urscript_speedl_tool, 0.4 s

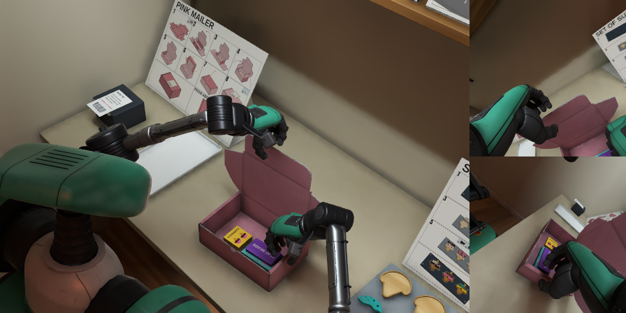R 109 1154 915, -1 100 0, -75 0 67, 28, tips 15 26 125, 21 68 125, 4 68 125, -13 69 122, -28 70 109. L 79 930 1038, 15 98 16, -65 22 -73, 34, tips 15 -22 124, 21 -71 125, 4 -72 125, -12 -70 121, -28 -72 109. Base. Camera 1250, 0 68 73, 100 0 0

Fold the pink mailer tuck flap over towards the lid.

speedl(in_tool([0.000, 0.000, 0.000, 0.00, 0.00, 0.00]), a=5) # right
rq_move(181) # right
set_thumb([0.000, 0.000, 0.000]) # right
set_index([0.000, 0.000, 0.000]) # right
set_middle([0.000, 0.000, 0.000]) # right
set_ring([0.000, 0.000, 0.000]) # right
set_little([0.000, 0.000, 0.000]) # right
speedl(in_tool([-0.001, -0.062, 0.025, 0.08, 0.01, 0.00]), a=5) # left
rq_move(184) # left
set_thumb([-0.001, -0.008, 0.000]) # left
set_index([0.000, 0.005, 0.000]) # left
set_middle([0.000, 0.006, 0.000]) # left
set_ring([0.000, 0.004, 0.000]) # left
set_little([0.000, 0.000, 0.000]) # left
set_base([0.000, 0.000, 0.000])
